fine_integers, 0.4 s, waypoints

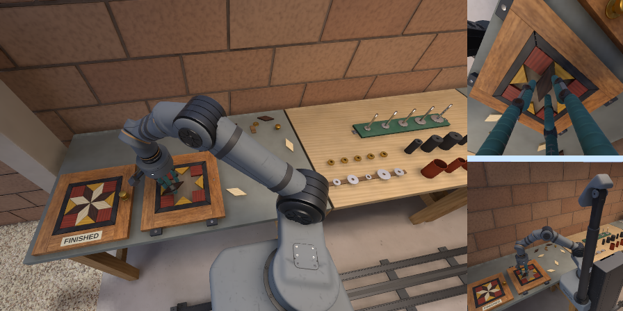R 456 320 59, 3 -8 -100, 14 99 -8, 41. Base. Head -10 52. Camera 14 156 767, 61 -11 -79, -17 -99 0
45579,32039,5869,2176,30991,-1266,4112,0,0,0,-1730,9080

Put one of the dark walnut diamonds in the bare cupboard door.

45777,32805,5142,2156,30937,-1176,3551,6,60,1,-1754,9066
